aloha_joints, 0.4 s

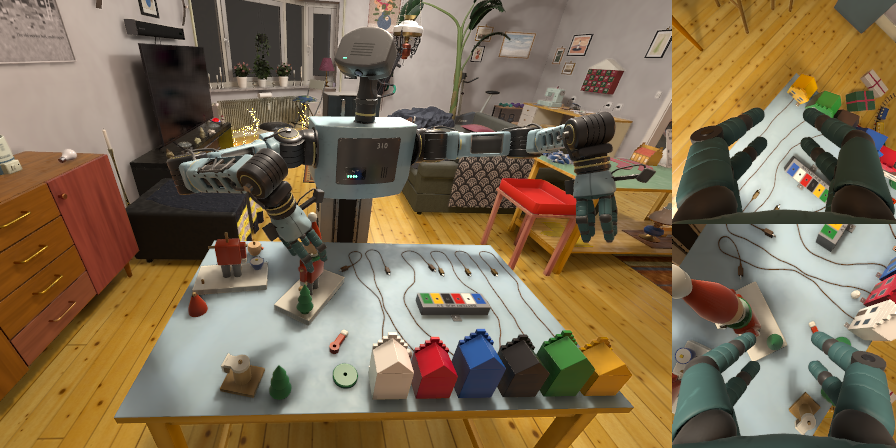R joints 73 68 -60 110 111 -96 22, 410 -230 218, -13 38 -92, 93 37 2, 57, tips 18 -37 130, 19 36 131, -19 36 131, -19 -36 131. L joints 106 70 -86 99 -101 87 -32, 553 386 299, 45 12 -88, 47 -87 13, 39, tips 19 27 131, 19 -28 131, -19 -27 131, -19 27 131. Torso joints 634. Base. Camera 954 -317 607, -84 23 -49, 24 97 5
[1.855, 1.213, -1.503, 1.725, -1.759, 1.527, -0.556, 0.35, 0.019, 0.027, 0.131, 0.019, -0.028, 0.131, -0.019, -0.027, 0.131, -0.019, 0.027, 0.131, 1.271, 1.193, -1.039, 1.922, 1.942, -1.680, 0.387, 0.51, 0.018, -0.037, 0.130, 0.019, 0.036, 0.131, -0.019, 0.036, 0.131, -0.019, -0.036, 0.131, 0.634, 0.000, 0.000, 0.000]

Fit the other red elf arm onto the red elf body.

[1.857, 1.211, -1.503, 1.729, -1.760, 1.530, -0.552, 0.35, 0.019, 0.027, 0.131, 0.019, -0.028, 0.131, -0.019, -0.027, 0.130, -0.019, 0.027, 0.130, 1.269, 1.199, -1.037, 1.924, 1.944, -1.677, 0.383, 0.51, 0.018, -0.037, 0.131, 0.019, 0.037, 0.131, -0.019, 0.036, 0.131, -0.019, -0.037, 0.131, 0.634, 0.009, 0.013, 0.088]
